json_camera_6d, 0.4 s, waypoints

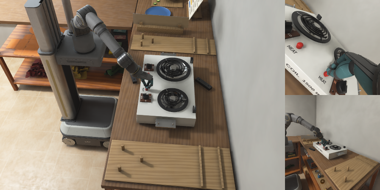R 24 -48 1436, 2 68 74, 100 5 -7, 0, tips 12 36 104, 18 41 105, 4 40 104. Base. Camera 1140, 0 -67 -74
{"arm": {"position": [0.024, -0.048, 1.436], "rotation": [0.086, -0.734, 0.673, 0.996, 0.053, -0.070], "gripper": 0.000, "thumb": [0.012, 0.036, 0.104], "index": [0.018, 0.041, 0.105], "middle": [0.004, 0.040, 0.104]}, "base": [0.000, 0.000, 0.000]}

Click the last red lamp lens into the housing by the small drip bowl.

{"arm": {"position": [0.026, -0.056, 1.425], "rotation": [0.087, -0.738, 0.669, 0.996, 0.063, -0.060], "gripper": 0.000, "thumb": [0.014, 0.044, 0.102], "index": [0.017, 0.036, 0.104], "middle": [0.004, 0.040, 0.104]}, "base": [0.000, 0.000, 0.000]}
